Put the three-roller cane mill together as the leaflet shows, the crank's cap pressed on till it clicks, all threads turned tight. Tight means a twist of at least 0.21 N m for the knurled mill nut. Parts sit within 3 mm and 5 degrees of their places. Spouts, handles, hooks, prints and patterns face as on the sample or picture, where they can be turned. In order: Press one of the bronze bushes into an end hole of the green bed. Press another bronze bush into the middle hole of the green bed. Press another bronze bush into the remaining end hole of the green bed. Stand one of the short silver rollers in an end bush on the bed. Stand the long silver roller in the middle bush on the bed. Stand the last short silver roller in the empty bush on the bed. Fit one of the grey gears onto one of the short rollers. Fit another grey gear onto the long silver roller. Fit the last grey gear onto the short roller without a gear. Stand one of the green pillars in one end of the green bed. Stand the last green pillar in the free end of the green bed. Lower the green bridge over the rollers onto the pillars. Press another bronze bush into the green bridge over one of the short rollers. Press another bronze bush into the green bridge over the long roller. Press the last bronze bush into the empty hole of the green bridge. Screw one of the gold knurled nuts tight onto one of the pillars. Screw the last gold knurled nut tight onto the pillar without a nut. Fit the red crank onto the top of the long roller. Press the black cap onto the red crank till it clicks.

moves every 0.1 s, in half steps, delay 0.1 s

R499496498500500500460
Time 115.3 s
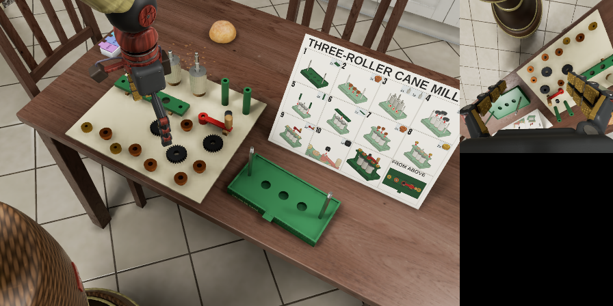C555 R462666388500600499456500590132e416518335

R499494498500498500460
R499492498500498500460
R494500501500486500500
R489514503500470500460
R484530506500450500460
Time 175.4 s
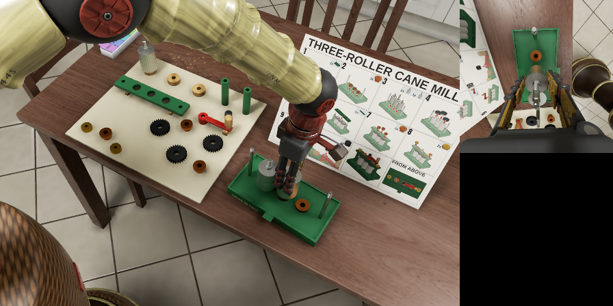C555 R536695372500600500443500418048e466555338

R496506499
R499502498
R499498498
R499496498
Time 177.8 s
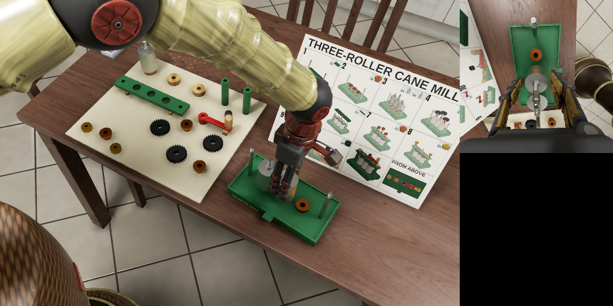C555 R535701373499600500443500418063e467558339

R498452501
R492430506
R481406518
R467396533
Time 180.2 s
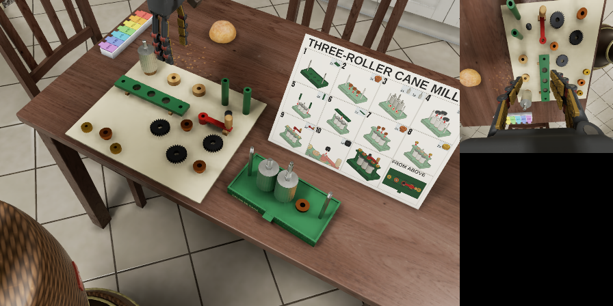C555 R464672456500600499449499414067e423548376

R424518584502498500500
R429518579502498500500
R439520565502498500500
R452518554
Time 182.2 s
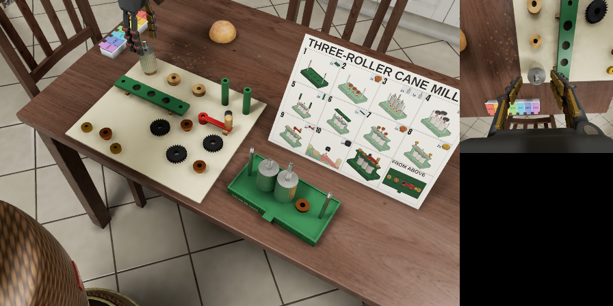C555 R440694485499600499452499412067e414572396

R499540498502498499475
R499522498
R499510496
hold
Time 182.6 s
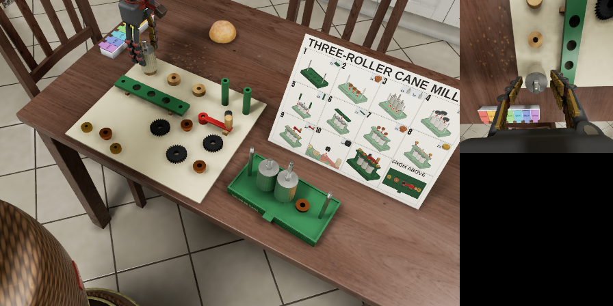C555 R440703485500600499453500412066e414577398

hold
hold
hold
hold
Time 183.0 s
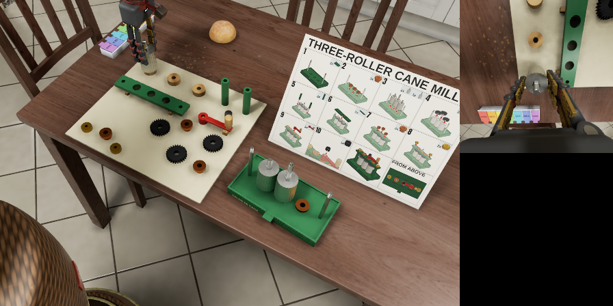C555 R440703485500600500453500412049e414578398

R499490498500500500492
R499482498
R499470498
R501458496
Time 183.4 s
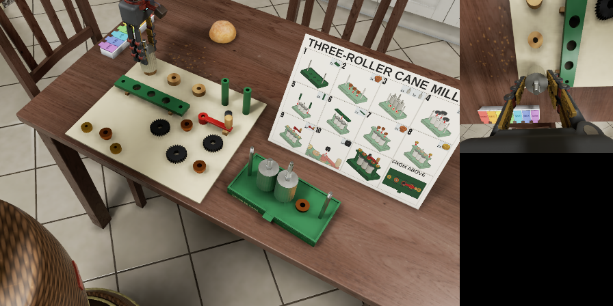C555 R440702485500600499453499412048e414577398

R510450484
R522446468500502500500
R544444447
R560446430500502500500
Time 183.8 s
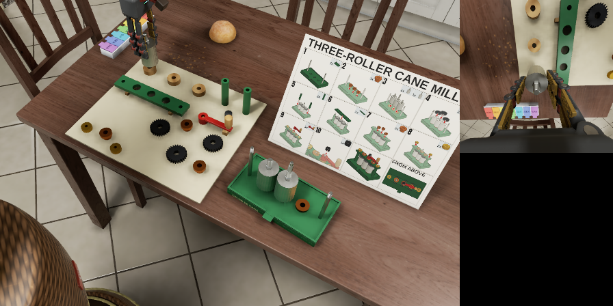C555 R443693481500600500452500412048e415570395

R572452417
R573454413500502500500
R573456413498504500500
R573458413
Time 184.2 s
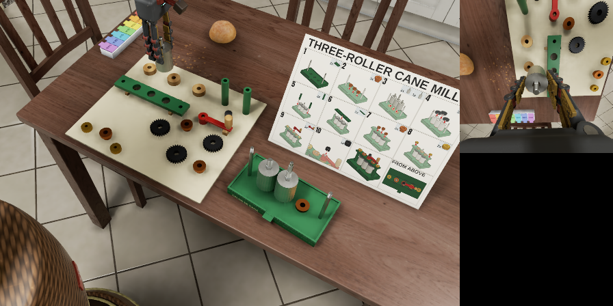C555 R457685465500600501451501413048e421558385

R575458413498502500500
R575458413500502500500
R575458413
R575458413498502500500
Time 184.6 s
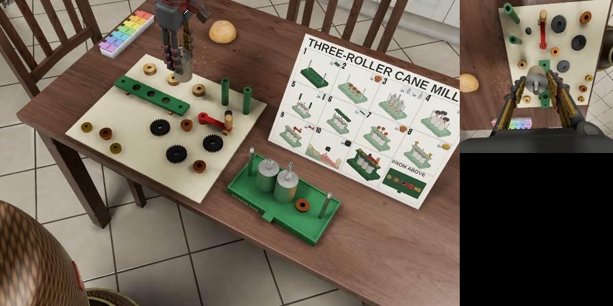C555 R472677448499600501450500414048e427549374

R575458411498502500500
R577458414498504500500
R575458413
R575458413
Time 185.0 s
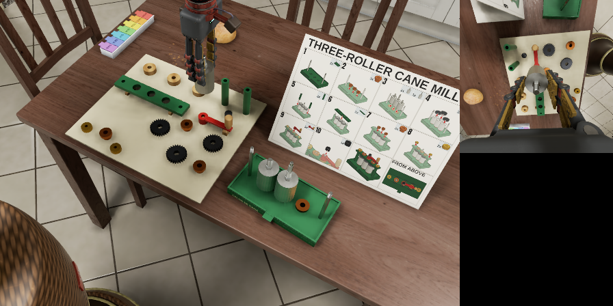C555 R488670431499600500448500415048e433542363

R575460411500502500500
R575458411
R575458413499504498500
R575458413
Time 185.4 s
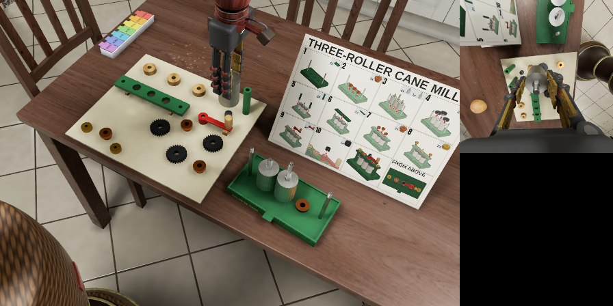C555 R501664416499600501447500415048e439537352

R575458413
R575458413500502500500
R575458413
R573460413500502500500
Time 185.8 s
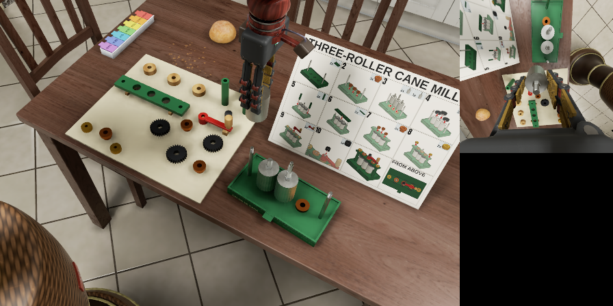C555 R518656397499600500445500416048e443535343

R575460413499502498500
R575466413499504498500
R570484418
R564510423500502500500
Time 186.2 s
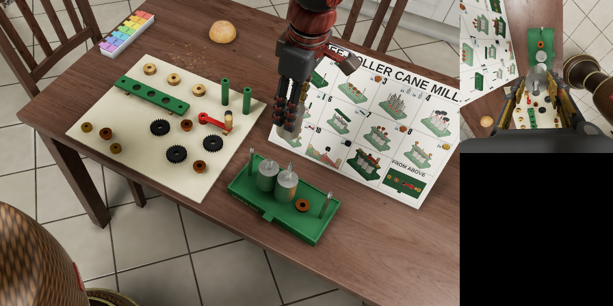C555 R534649380500600500444500417048e449534335

R553546435
R544574447500502500500
R530598462
R521606472
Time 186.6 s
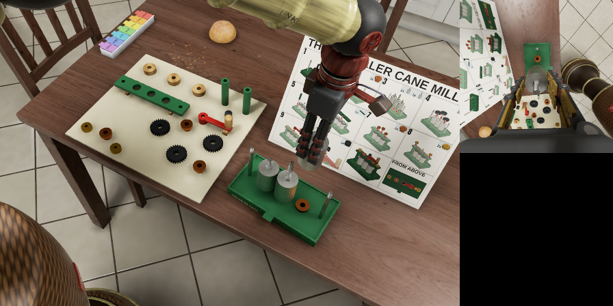C555 R544661368499600500443500418048e458540331

R513610482
R507608489
R501594494
R499574498
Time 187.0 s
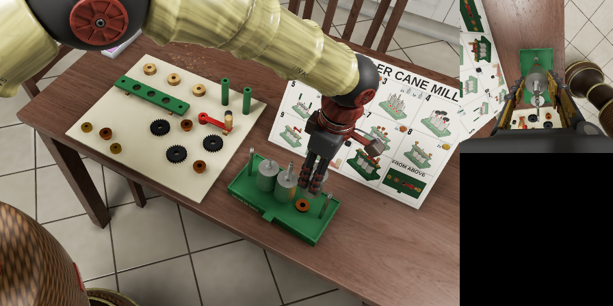C555 R547683364499600500443499418048e467551332

R498550500
R496532499
R498512500
R498502500
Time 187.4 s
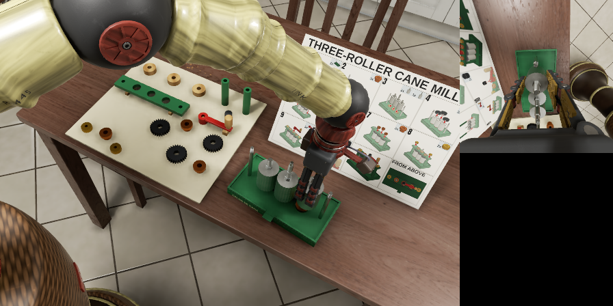C555 R547694364499600500443500418048e470558333

R498496500
hold
hold
R499494498
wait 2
R496496499
R495498503
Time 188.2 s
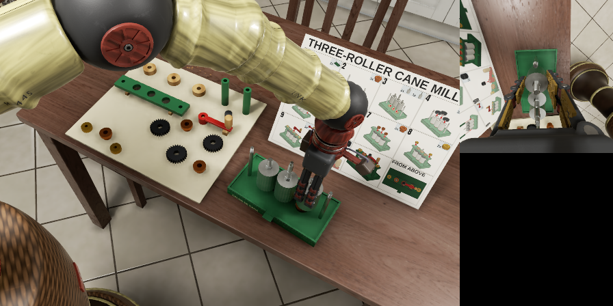C555 R547695364499600500443500418048e471559333

R493502504
R491506504
R491508502
R496506499
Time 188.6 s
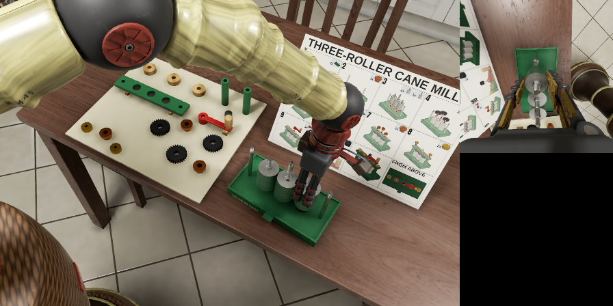C555 R546696365499600500443500418048e471560334

R499502498
R499498498
R498496500
hold
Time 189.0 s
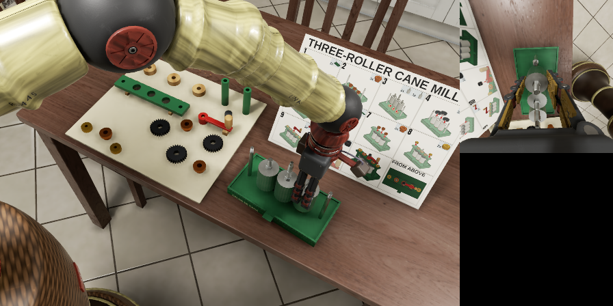C555 R546698365499600500443500418048e471561334

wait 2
R499496498
R499500498
R499506498
R499510498
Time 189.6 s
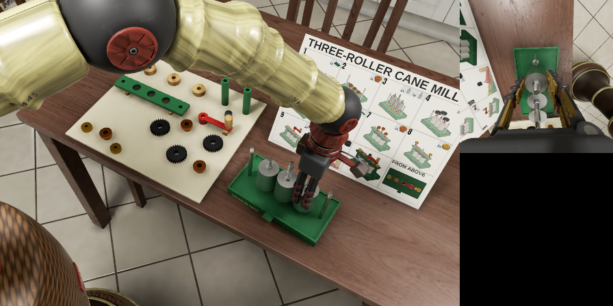C555 R546699365499600500443500418048e471561334

R499506498
R498500500
R498498500
hold
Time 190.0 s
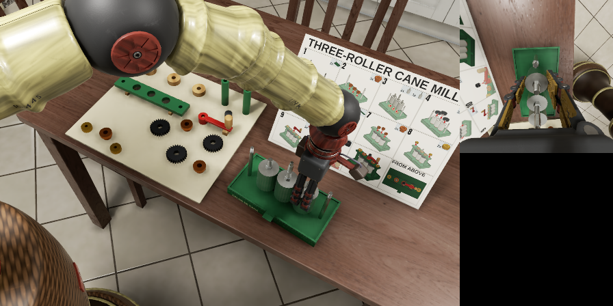C555 R546701365499600500443500418048e472562335

hold
R499500498500500500514
R499498498
hold
Re513498507
hold
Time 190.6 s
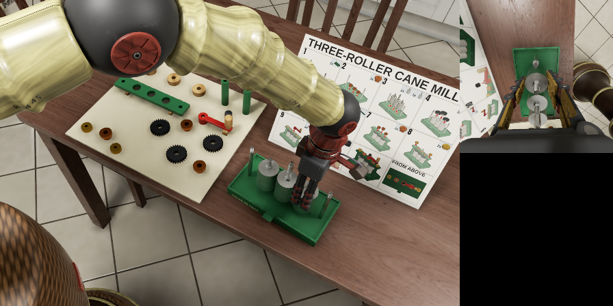C555 R546701365499600500443500418050e472563335

hold
hold
hold
hold
R498490500
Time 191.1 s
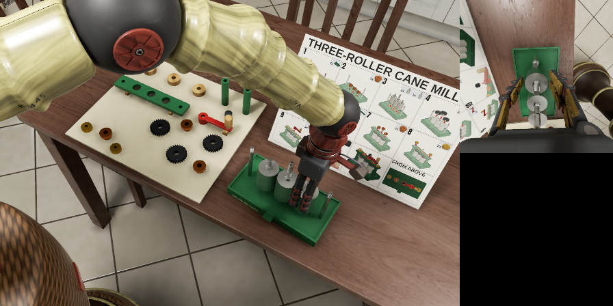C555 R546701365499600500443500418063e473562335

R496480499
R491456502500502498500
R484438508
R464426522500506500500
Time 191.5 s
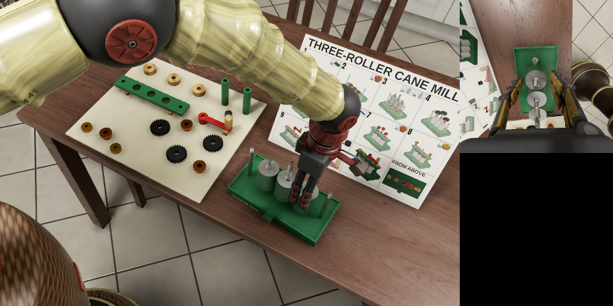C555 R545698365499600500443500418063e471559335

R442434535500510502500
R422452551500512502500
R409472560500514500500
R402490564500516500500
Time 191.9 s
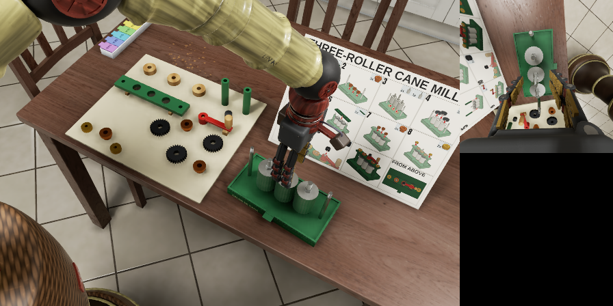C555 R533685374500600500437500422063e462548336

R400502564500516502508
R400510564500516502500
R400514564501514502500
R400518562501514502500
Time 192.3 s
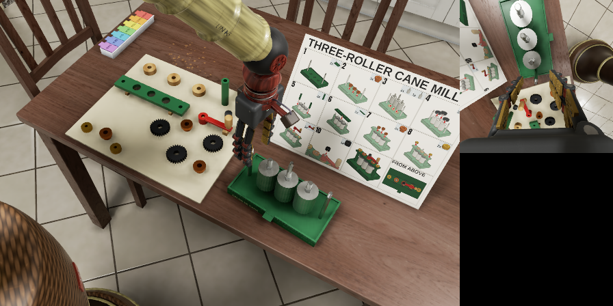C555 R513686387500600499429500430064e452543343

R403520560501516502500
R403526560502516500500
R402528562502514500500
R404528563502514500500
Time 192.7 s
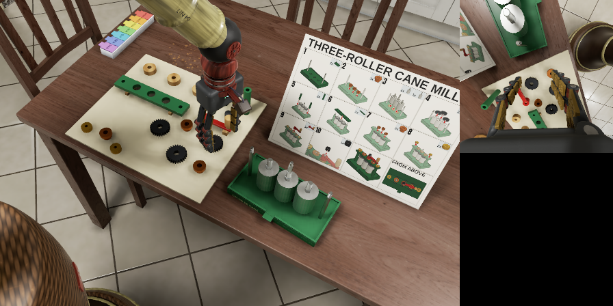C555 R494691400500600500422500438071e443542351

R405528561501516502500
R403530559501516502500
R405530561501514502500
R409532558500514500500
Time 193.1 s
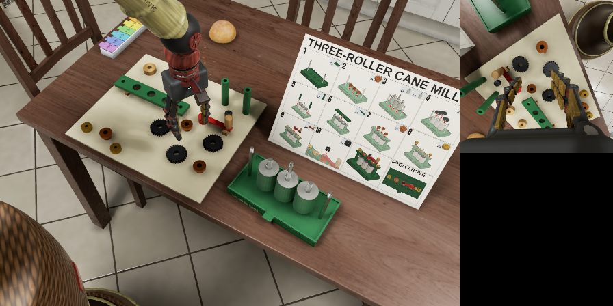C555 R474697413500600500415500447071e435545360

R417534554500512500500
R429532544501510502500
R444526534501508502500
R461522523502506500500
